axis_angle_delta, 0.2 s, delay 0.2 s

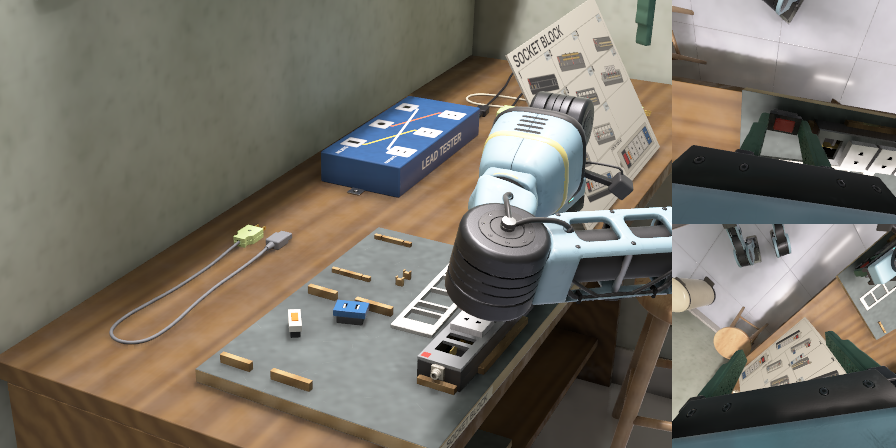R 428 61 324, 0 0 -100, 0 100 0, 110. L 356 332 54, 1 0 -100, -44 90 0, 41. Base. Camera -617 1253 733, 77 -47 -42, -52 -85 0

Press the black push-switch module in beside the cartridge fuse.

right position: 0.0 0.0 0.0
left position: -0.5 1.1 4.9; rotation: -0.01 -0.02 -1.00 4.2; gripper: 2.9
base: 0.0 0.0 0.0
